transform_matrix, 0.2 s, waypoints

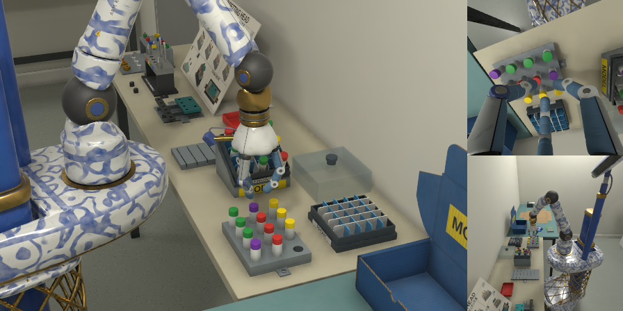R 280 -271 121, 0 -1 -100, 91 41 0, 29, tips 0 -23 146, 20 12 147, -19 11 147. Base. Camera -450 -1193 818, 52 71 -47, 80 -60 -2
matrix: -0.415 0.910 0.005 0.280 0.910 0.415 -0.008 -0.271 -0.009 0.001 -1.000 0.121; gripper: 0.029; thumb: 0.000 -0.023 0.146; index: 0.020 0.012 0.147; middle: -0.019 0.011 0.147
base: 0.000 0.000 0.000

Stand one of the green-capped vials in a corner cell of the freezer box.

matrix: -0.267 0.964 -0.007 0.249 0.964 0.267 -0.001 -0.245 0.001 -0.007 -1.000 0.113; gripper: 0.030; middle: -0.020 0.011 0.146
